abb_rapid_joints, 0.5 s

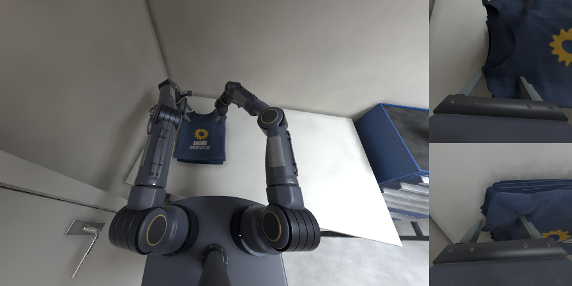R joints 1 83 37 32 -38 68 -71, 691 -12 908, 5 37 -93, -100 2 -4, 83. L joints -8 82 -56 32 -121 -79 69, 695 162 909, 3 -37 -93, -100 2 -5, 83. Torso joints 588. Base. Head 0 57. Camera 45 0 1588, 54 0 -84, 0 -100 0
T_ROB_R: MoveAbsJ [0.6,83.0,36.9,31.6,-37.8,68.4,-71.5], vmax, fine, tool0;
T_ROB_R: g_MoveTo 82.6;
T_ROB_L: MoveAbsJ [-8.2,81.8,-56.2,31.6,-120.9,-79.0,69.2], vmax, fine, tool0;
T_ROB_L: g_MoveTo 82.8;
Set_torso [587.6];
Set_base [0.0,0.0,0.0];
Set_head [0.0,57.3];

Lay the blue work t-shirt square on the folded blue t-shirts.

T_ROB_R: MoveAbsJ [1.2,81.6,36.4,34.7,-38.8,63.9,-71.3], vmax, fine, tool0;
T_ROB_R: g_MoveTo 90.1;
T_ROB_L: MoveAbsJ [-9.3,80.7,-55.9,34.8,-119.9,-75.1,66.1], vmax, fine, tool0;
T_ROB_L: g_MoveTo 90.0;
Set_base [0.1,0.1,0.0];
